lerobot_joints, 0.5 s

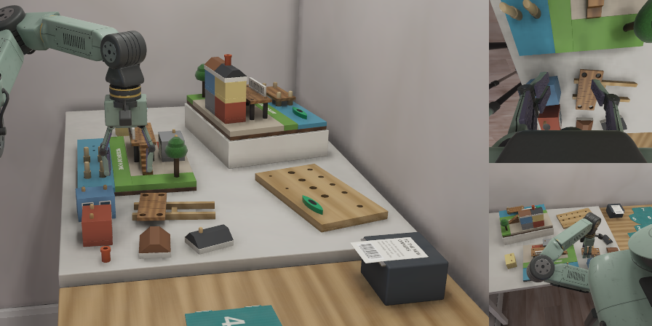R joints -85 108 70 137 64 90 40, 522 58 91, 0 1 -100, 100 -9 0, 73. Torso joints 582. Base. Camera 438 -1396 645, 21 91 -36, 98 -22 2
{"j1.pos": -84.8, "j2.pos": 108.4, "j3.pos": 70.4, "j4.pos": 136.7, "j5.pos": 63.5, "j6.pos": 89.7, "j7.pos": 40.2, "grip.pos": 61, "t1.pos": 581.6, "forward.pos": 0.0, "left.pos": 0.0, "turn_left.pos": 0.0}

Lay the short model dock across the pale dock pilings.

{"j1.pos": -69.8, "j2.pos": 106.4, "j3.pos": 77.8, "j4.pos": 132.8, "j5.pos": 69.9, "j6.pos": 87.3, "j7.pos": 33.2, "grip.pos": 61, "t1.pos": 582.6, "forward.pos": 0.1, "left.pos": 0.0, "turn_left.pos": 0.0}
